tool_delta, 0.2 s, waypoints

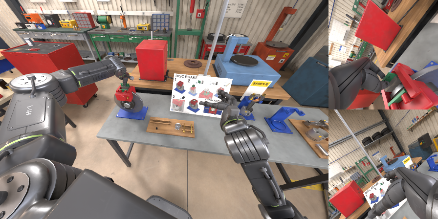R 178 265 317, -51 23 83, 84 -9 54, 81, tips 13 -10 103, 18 89 104, 3 90 105, -11 90 102, -24 88 86. L -261 409 627, -29 96 5, -11 2 -99, 0, tips 12 -32 104, 14 -46 106, 5 -38 54, -9 -35 48, -18 -35 44. Base. Camera 1457, 0 72 69, 100 0 0

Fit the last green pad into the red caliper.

R500500500500500500500 L504501513500500500501t501492497i502508497m500500500r500500500l500500500 B500500500
